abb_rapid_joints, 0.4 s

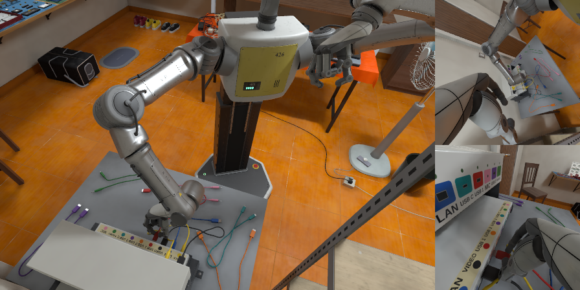R joints 82 64 -120 95 -112 74 9, 532 -475 54, 37 -16 -91, -55 -83 -8, 2, tips 18 38 122, 19 65 124, 7 48 68, -11 47 60. L joints 107 67 -50 135 108 -65 -4, 440 32 568, 51 0 -86, 13 99 8, 17, tips 16 -27 122, 17 -74 123, 7 -47 80, -11 -44 71. Torso joints 774. Base. Camera 879 -369 923, -63 17 -76, 21 98 4
T_ROB_R: MoveAbsJ [82.3,64.4,-120.1,95.0,-112.0,73.8,9.5], vmax, fine, tool0;
T_ROB_R: g_MoveTo 1.9;
T_ROB_R: Set_thumb [17.7,38.4,122.2];
T_ROB_R: Set_index [19.2,64.6,123.7];
T_ROB_R: Set_middle [7.0,48.5,67.5];
T_ROB_R: Set_ring [-10.8,46.8,60.2];
T_ROB_L: MoveAbsJ [107.2,66.6,-50.4,135.2,107.6,-65.2,-3.8], vmax, fine, tool0;
T_ROB_L: g_MoveTo 16.7;
T_ROB_L: Set_thumb [15.9,-27.4,121.9];
T_ROB_L: Set_index [17.4,-73.8,123.3];
T_ROB_L: Set_middle [7.1,-46.8,80.1];
T_ROB_L: Set_ring [-10.5,-43.5,71.1];
Set_torso [773.8];
Set_base [0.0,0.0,0.0];

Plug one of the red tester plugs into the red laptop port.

T_ROB_R: MoveAbsJ [82.2,64.1,-120.0,94.0,-111.9,73.7,8.9], vmax, fine, tool0;
T_ROB_R: g_MoveTo 0.5;
T_ROB_R: Set_thumb [19.8,60.4,112.6];
T_ROB_R: Set_index [22.7,43.2,111.6];
T_ROB_R: Set_middle [6.9,48.5,67.8];
T_ROB_R: Set_ring [-10.8,46.7,60.3];
T_ROB_L: MoveAbsJ [107.1,66.5,-50.5,135.0,107.5,-65.2,-3.9], vmax, fine, tool0;
T_ROB_L: g_MoveTo 17.1;
T_ROB_L: Set_thumb [15.3,-27.1,121.9];
T_ROB_L: Set_index [17.4,-74.2,123.4];
T_ROB_L: Set_middle [7.1,-47.3,79.8];
T_ROB_L: Set_ring [-10.6,-43.7,71.2];
Set_base [0.1,0.0,0.0];
